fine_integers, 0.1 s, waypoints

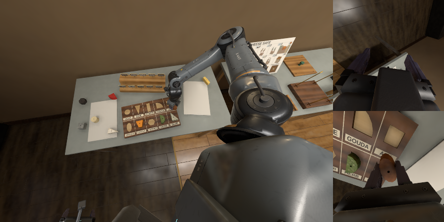R 317 -373 88, 0 0 -100, -18 -98 0, 37. L 409 373 215, 49 17 -85, 83 22 52, 94. Base. Head -60 69. Camera 188 -49 865, 18 -32 -93, -87 -50 0
31697,-37333,8802,-31264,2890,59,3671,40900,37321,21488,16771,21983,6488,9400,0,0,0,-10482,11977

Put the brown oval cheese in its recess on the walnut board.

35425,-32185,8802,-30961,5199,56,3377,40940,37341,21509,16761,21946,6497,9400,-9,22,-5,-10482,11977
